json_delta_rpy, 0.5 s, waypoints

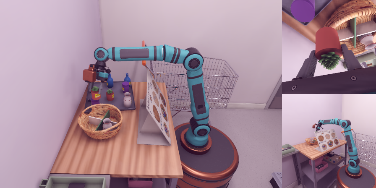R 698 435 1032, -4 49 -87, -100 -8 0, 53. Base. Camera 49 1181 1692, 34 -74 -58, -90 -43 3

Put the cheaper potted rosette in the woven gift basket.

{"arm": {"position": {"x": -61.8, "y": 129.2, "z": -12.8}, "rotation": {"roll": 0.3, "pitch": 0.0, "yaw": 0.0}, "grip": 0.43}}
